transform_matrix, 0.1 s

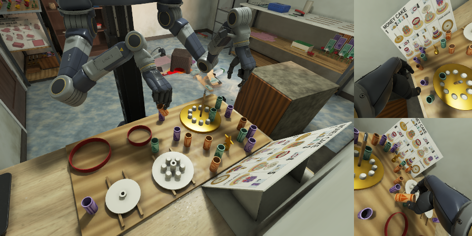R 481 -46 182, 12 -10 -99, 94 32 8, 11, tips 15 28 124, 16 64 126, 7 45 63, -10 43 56, -22 42 51. L 530 285 230, -14 -7 -99, -99 -8 15, 29, tips 15 -16 124, 15 -77 125, 7 -44 75, -10 -40 66, -21 -39 60. Base. Camera 946 -282 607, -60 40 -69, 52 85 5
right matrix: -0.308 0.944 0.121 0.481 0.941 0.321 -0.103 -0.046 -0.136 0.082 -0.987 0.182; gripper: 0.011; thumb: 0.015 0.028 0.124; index: 0.016 0.064 0.126; middle: 0.007 0.045 0.063; ring: -0.010 0.043 0.056; little: -0.022 0.042 0.051
left matrix: 0.094 -0.985 -0.142 0.530 -0.994 -0.085 -0.071 0.285 0.058 0.148 -0.987 0.230; gripper: 0.029; thumb: 0.015 -0.016 0.124; index: 0.015 -0.077 0.125; middle: 0.007 -0.044 0.075; ring: -0.010 -0.040 0.066; little: -0.021 -0.039 0.060
base: 0.000 0.000 0.000

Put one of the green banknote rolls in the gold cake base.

right matrix: -0.347 0.922 0.174 0.481 0.893 0.381 -0.239 -0.051 -0.287 0.072 -0.955 0.181; gripper: 0.000; thumb: 0.016 0.041 0.121; index: 0.017 0.051 0.121; little: -0.021 0.041 0.052
left matrix: 0.094 -0.985 -0.142 0.530 -0.994 -0.085 -0.072 0.284 0.059 0.148 -0.987 0.230; gripper: 0.030; ring: -0.010 -0.040 0.065
